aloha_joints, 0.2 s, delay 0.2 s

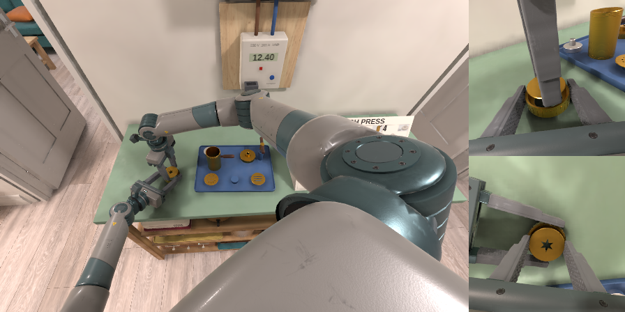R joints 61 30 -82 79 -114 78 19, 649 -195 879, 0 1 -100, 52 -86 -1, 59. L joints 30 1 -49 55 -79 30 -86, 651 -197 857, 33 -89 -31, -94 -34 0, 71. Torso joints 893. Base. Head -44 52. Camera 111 -54 1611, 44 -43 -79, -69 -72 0
[0.529, 0.023, -0.861, 0.964, -1.373, 0.527, -1.502, 0.55, 1.059, 0.523, -1.434, 1.377, -1.982, 1.359, 0.323, 0.46, 0.893, 0.000, 0.000, 0.000, -0.767, 0.906]

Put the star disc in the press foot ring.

[0.529, 0.024, -0.861, 0.966, -1.373, 0.527, -1.503, 0.47, 1.050, 0.517, -1.439, 1.365, -1.995, 1.346, 0.323, 0.57, 0.893, 0.000, 0.000, 0.000, -0.766, 0.906]
